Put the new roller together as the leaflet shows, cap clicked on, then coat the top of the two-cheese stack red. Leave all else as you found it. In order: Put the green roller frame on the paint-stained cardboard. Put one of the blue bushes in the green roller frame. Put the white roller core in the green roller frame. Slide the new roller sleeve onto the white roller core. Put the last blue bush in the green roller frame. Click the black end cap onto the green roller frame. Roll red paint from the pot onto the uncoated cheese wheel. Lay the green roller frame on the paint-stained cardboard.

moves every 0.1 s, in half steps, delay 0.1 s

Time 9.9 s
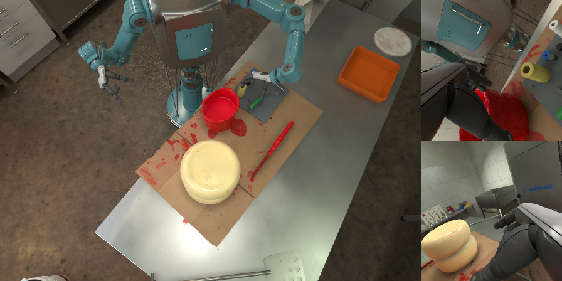C569 R415718392587543474478486403072t515488623i515605624m506544575e384759473 L564744416480596479575501433096t515512623i521394624m504394625e599692475

L554484544526508475500e497474500
L544484534520506480500
L532484525516504485500
L522490518511502489500
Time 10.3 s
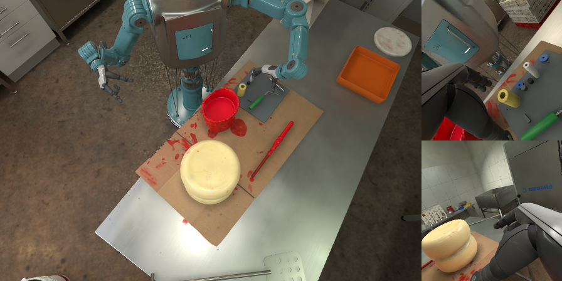C569 R415718392587543474478486403072t515488623i515605624m506544575e384759472 L576741425496600496571500430096t515512623i521394624m504394625e599688476

L510494510
L502498503503500498500
hold
hold
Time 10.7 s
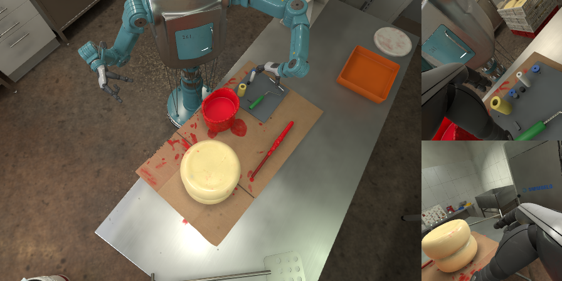C569 R415718392587543474478486403072t515488623i515605624m506544575e384759472 L578740427500600500571500429096t515512623i521394624m504394625e598687475

L500500500
Lm500501500
L500514500t500494501i500506501m500506500
L500534500t500489501i500511501m500512500
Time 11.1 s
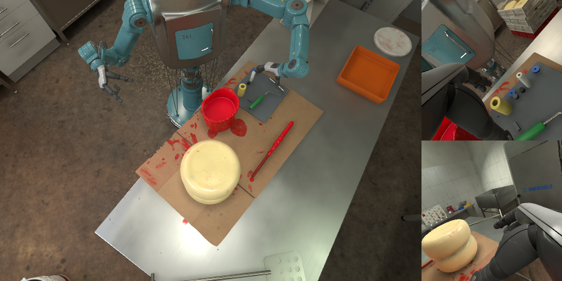C569 R415718392587543474478486403072t515488623i515605624m506544575e384759472 L578741427500600500571500429096t515510624i521396625m504396625e599688475

L500560500t500489501i500512501m500512500
L500578500t500488500i500512500m500512500
L500590500t500488500i500511500m500512500
L500590500t500488500i500511500m500512500
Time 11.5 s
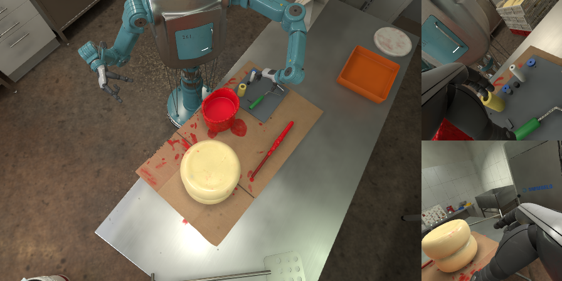C569 R415718392586543474478486403072t515488623i515605624m506544575e384759472 L578756427500600501571500429067t515495624i521413626m504412625e598695474

L500580500498502501500t500488500i500510500m500511500
L500564500i500505500m500502500
L500540500t500501500m500502500
Lt500499500i500502500m500502500
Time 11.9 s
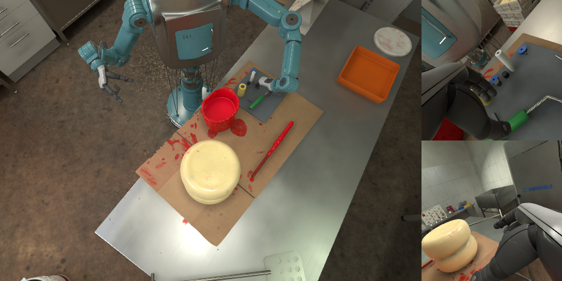C569 R415718392586543474478486403072t515488623i515605624m506544575e384759472 L578770427499600500570501428049t515485625i521421626m504420625e597702473

Lt500490499i500509499m500505499
Lt500498500i500502500m500502500
L500500500t500494499i500504499m500503499
L500506500t500503500i500496500m500499500
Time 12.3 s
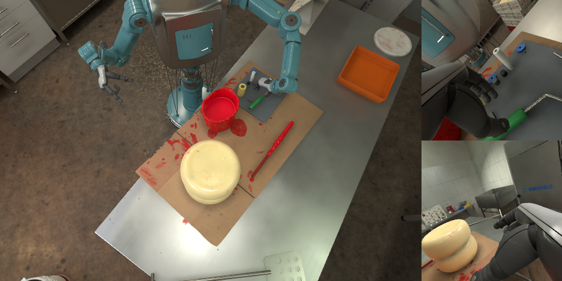C569 R415718392586543474478486403072t515488623i515605624m506544575e384759472 L578770427499600500570500429040t515480624i521426625m504424625e597702473

L503526500t500503500i500497500
L506546498m500499501
L508556497500502500500
L505556496
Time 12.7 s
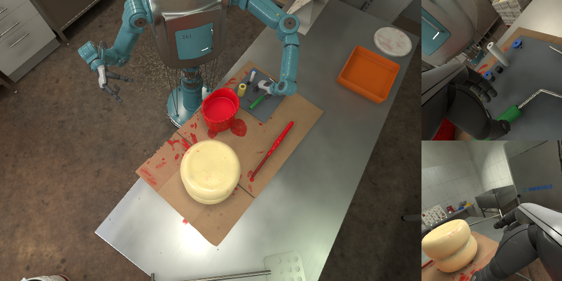C569 R415718392586543474478486403072t515488623i515605624m506544575e384759472 L579778427499600500570501428045t515483624i521423625m504423625e595706471

L503544498
L502528499
L500514500
L500504500
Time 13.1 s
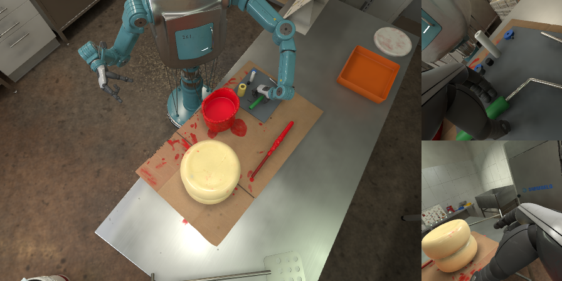C569 R415718392587543474478486403072t515488623i515605624m506544575e384759472 L580785426499600500569500428045t515483624i521423625m504423625e593710470

hold
hold
L500500500
L500496500
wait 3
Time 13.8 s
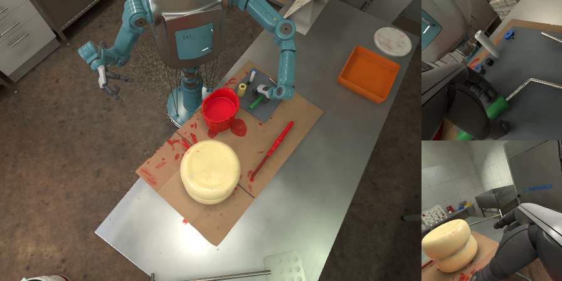C569 R415718392587543474478486403072t515488623i515605624m506544575e384759472 L580784426500600500569500428045t515483624i521423625m504423626e593709470

hold
R507496499501498494500
R519488498500494487500
R532480495501490479500e500500490
R543472494505486471500e499498488 Le500492497
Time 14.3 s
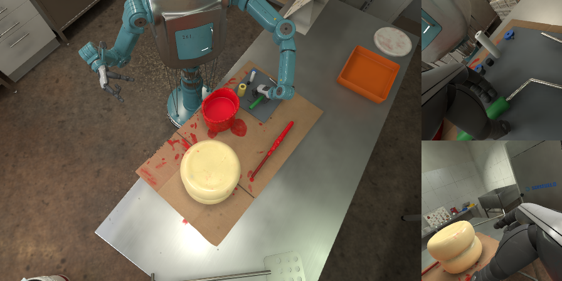C569 R419715391591536478481488403072t515488623i515605624m506544575e384759471 L580784426500600500569500428045t515483624i521423625m504423626e593709470

R553462497508482461500e502498483
R562452498512478453500e506500478
R566446500517474444500e505500474
R570440502524470436500e506500472
